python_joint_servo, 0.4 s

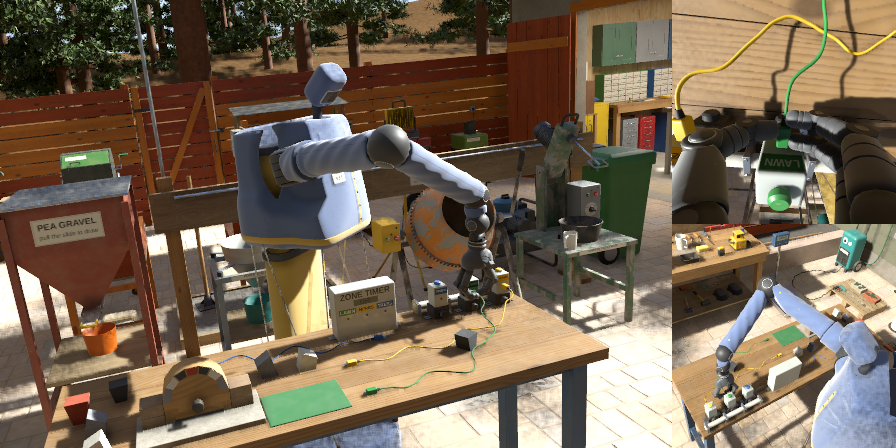R joints 104 26 -125 108 -58 7 -61, 696 -96 69, -6 4 -100, -64 -77 1, 7, tips 0 -17 158, 15 10 159, -15 15 160. Torso joints 798. Base. Camera 1323 -1893 852, -53 81 -25, 85 52 -9
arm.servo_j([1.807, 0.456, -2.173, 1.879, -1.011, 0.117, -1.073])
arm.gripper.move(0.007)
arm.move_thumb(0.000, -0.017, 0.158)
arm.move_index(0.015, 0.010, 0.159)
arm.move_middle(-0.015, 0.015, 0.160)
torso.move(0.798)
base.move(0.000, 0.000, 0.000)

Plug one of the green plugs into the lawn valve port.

arm.servo_j([1.810, 0.459, -2.171, 1.881, -1.013, 0.121, -1.074])
arm.gripper.move(0.013)
arm.move_thumb(0.000, -0.022, 0.159)
arm.move_index(0.015, 0.019, 0.160)
arm.move_middle(-0.015, 0.020, 0.160)
